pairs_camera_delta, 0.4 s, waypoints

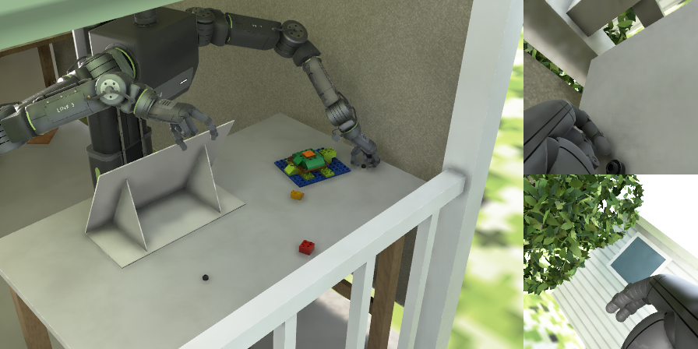R -136 -74 1329, 48 80 36, 83 -29 -47, 69, tips 13 -1 104, 20 80 105, 5 80 105, -8 34 55, -18 33 50. L 330 -24 2010, 0 84 54, -96 -15 23, 15, tips 15 -20 91, 14 -58 92, 6 -37 63, -8 -34 56, -18 -33 50. Base. Camera 1077, 0 -84 -55

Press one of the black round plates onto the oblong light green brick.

R: position x=-1 y=+0 z=+0 rotation rx=+0.0 ry=+0.0 rz=-0.1 grip=+1 thumb thumb_x=+0 thumb_y=+0 thumb_z=+0 middle middle_x=+0 middle_y=+0 middle_z=+0 ring ring_x=+0 ring_y=+0 ring_z=+0 little little_x=+0 little_y=+0 little_z=+0 | L: position x=+0 y=+3 z=+2 rotation rx=+0.0 ry=+0.1 rz=-0.1 grip=-3 thumb thumb_x=+0 thumb_y=-3 thumb_z=-1 index index_x=+1 index_y=+3 index_z=+0 middle middle_x=+0 middle_y=+0 middle_z=-1 ring ring_x=+0 ring_y=+0 ring_z=+0 little little_x=+0 little_y=+0 little_z=+0 | base forward=+0 left=+0 turn_left=+0.0
